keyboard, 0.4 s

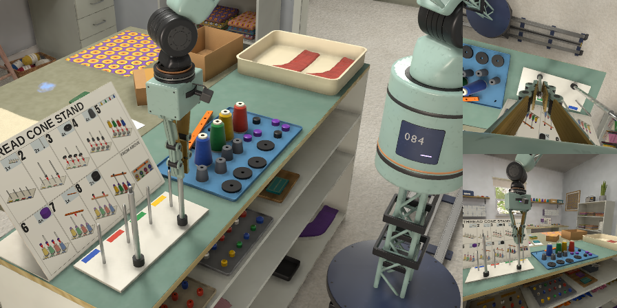R -119 740 1092, 0 100 0, -41 0 -91, 12. Base. Camera 931, 0 54 84, 100 -1 0

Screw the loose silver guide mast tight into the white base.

> e36 x12
